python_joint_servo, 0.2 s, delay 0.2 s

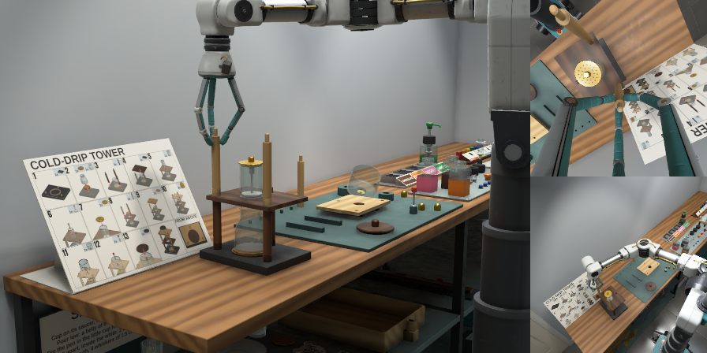R joints 88 8 -90 72 87 -88 49, 660 57 283, 2 1 -100, 97 26 2, 17, tips 0 -13 199, 14 9 200, -13 8 200. Torso joints 528. Base. Camera -185 1524 518, 43 -88 -19, -90 -44 0
arm.servo_j([1.534, 0.132, -1.578, 1.250, 1.520, -1.529, 0.860])
arm.gripper.move(0.017)
arm.move_thumb(0.000, -0.013, 0.199)
arm.move_index(0.014, 0.009, 0.200)
arm.move_middle(-0.013, 0.008, 0.200)
torso.move(0.528)
base.move(0.000, 0.000, 0.000)

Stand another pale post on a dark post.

arm.servo_j([1.533, 0.132, -1.579, 1.250, 1.519, -1.528, 0.860])
arm.gripper.move(0.030)
arm.move_thumb(0.000, -0.022, 0.199)
arm.move_index(0.021, 0.012, 0.199)
arm.move_middle(-0.020, 0.012, 0.200)
